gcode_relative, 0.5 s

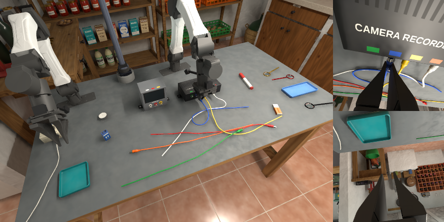R 450 -312 154, 76 -2 -64, 0 100 -3, 19. L 393 263 37, 27 -3 -96, 11 99 0, 10. Camera 873 -115 599, -63 26 -73, 44 90 -6

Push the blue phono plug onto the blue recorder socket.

T2 G91 G1 X-6.8 Y0.4 Z0.1 A0.0 B0.3 C0.0 S0.0
